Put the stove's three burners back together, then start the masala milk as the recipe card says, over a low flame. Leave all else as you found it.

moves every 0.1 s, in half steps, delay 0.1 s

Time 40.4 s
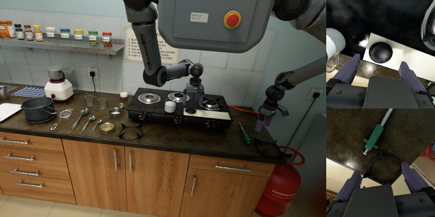C528 R655645475500600500579500561094e679524428 L555632516500600500600500507092e496571463

R575524408500502500500
R573522412
R561518425
R545512446
R526508469
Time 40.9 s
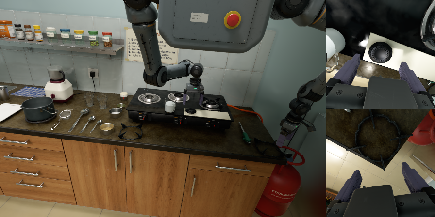C528 R674651452500600500580500560094e683513421 L555632516500600500600500507092e497571463

R511504488
hold
hold
R499518502500498500460 L500518500
R501538506500498500460 L500536500e466500521
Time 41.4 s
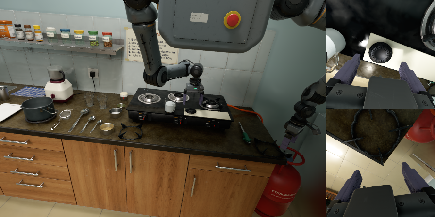C528 R676652449500600500580500560094e683512421 L555632516501600500600499507092e497571463

R500552507500496500460 L496544502
R504556505500496500460 L500544500500500500500
R503550502500498500460 L502536501
R502540501500500500470 L500526500
R502532501 L498514499
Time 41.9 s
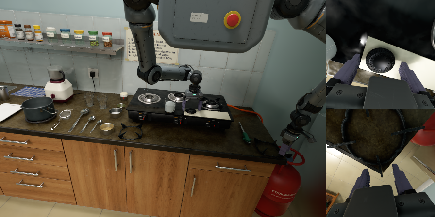C528 R677666450500600500578500562052e679525421 L555643516500600500600500507092e489570469

R500526500
R498516499
R500506500
hold
hold
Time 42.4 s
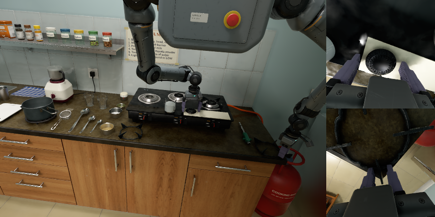C528 R677671450500600500578500562030e676531421 L555644516500600500600500507092e488570470

R500500500500500500470 L500500500500500500460
L500500500500500500460
L502500501500500500460
L500500500500500500460
L500500500500500500460
L500500500500500500490
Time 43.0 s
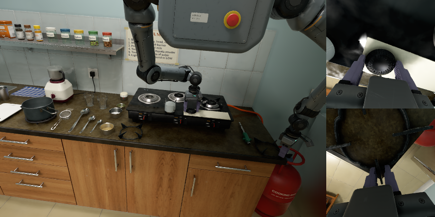C528 R677671450500600500578500562014e676531421 L555645516500600500600500507069e488570470

L500500500500500500490
L500500500500500500490
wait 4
R496474502 L493480507
R490446508 L483462518
R477424523500500500500 L459464545
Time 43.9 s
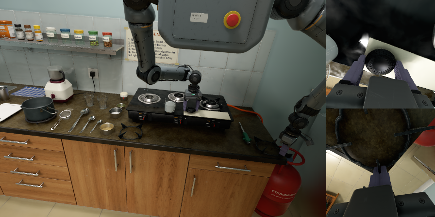C528 R676665451500600500578500562004e678526421 L553640518500600500600500507069e489570468

R456414540 L435478567
R438414555 L416488580e476488535
R429422561 L412494578e471488536
R427430564 L409494576e470492526
R423436566 L406494569
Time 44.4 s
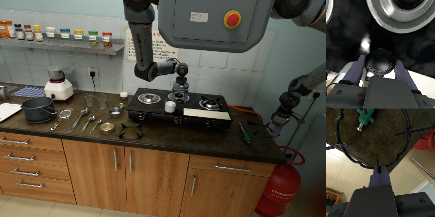C528 R659643465501600500578500562004e683514424 L531637537500600499600500507069e483568475

R418446570 L403494564e464492521
R412458575 L398494561e462490520
R409466576 L395494554
R410472579 L394494548
R410478579 L396496545
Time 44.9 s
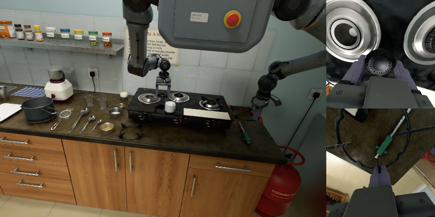C528 R638632483500600500578500562004e679524430 L506636552500600500600500507069e475565480

R407484579e448572576 L402498537
R405492578e446554592 L427506528502500501500
R407496579e448528607 L457516517
R410498579502498501500e448506617 L481512506
R408498580e444492620
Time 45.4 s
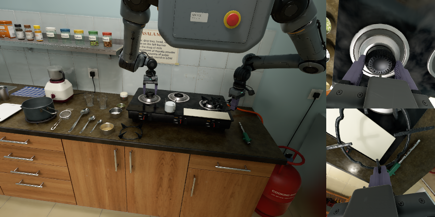C528 R612629504500600499578500562004e665540453 L486638559499600500600501507069e464561485

R407498579e437482617 L500500500
R407498579e425480609
R410498579e417486593
R410498579e408496577
R407498579
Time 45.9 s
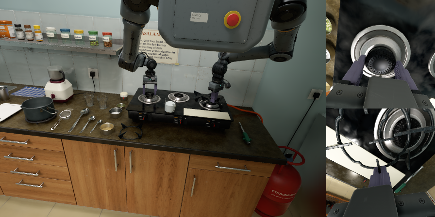C528 R587630526500600499578500563004e646537484 L486638559499600500600501507069e463561485

R405498578
R407498579
R410500579
R421508569
R431516557
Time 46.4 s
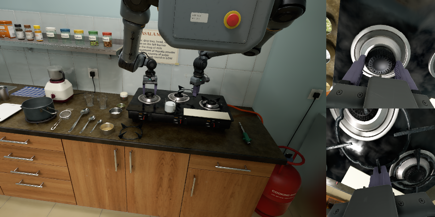C528 R562630547500600499578501563004e615535499 L486638559499600500600501507069e463561485

R445524547
R462530534
R479530520
R494518508
hold
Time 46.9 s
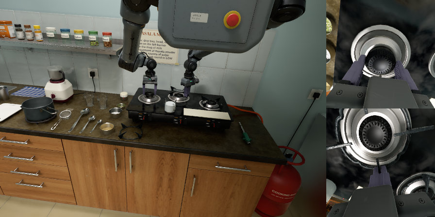C528 R550637556500600500578501563004e583532500 L485638559499600500600501507069e463561485

hold
hold
hold
hold
R498500503
hold
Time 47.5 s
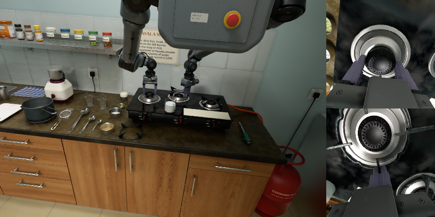C528 R551637556500600500578500563004e582532500 L486638559500600500600500507069e463561485

R498500503
hold
hold
R497510508502500501500 L500508500
R497524505e459498486 L501518498
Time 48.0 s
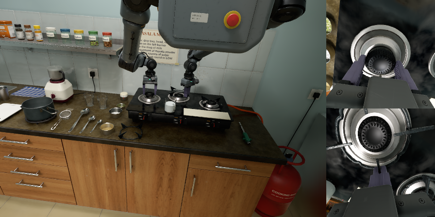C528 R551637556500600500578500563004e582531500 L486638559500600500600500507069e463561485

R494530498502498501500e500516490 L498520499
R507530497499500497500e526530491 L502518501
R505516503e522522493
Re509508497
hold
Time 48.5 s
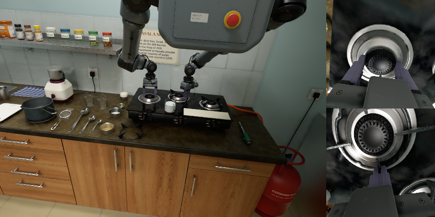C528 R551643556500600500578500563004e580535498 L486643559500600500600500507069e462561485

hold
R499504502500500500540 L500500500500500500523
R499504502500500500540
R500504500500500500540
R501502498500500500540
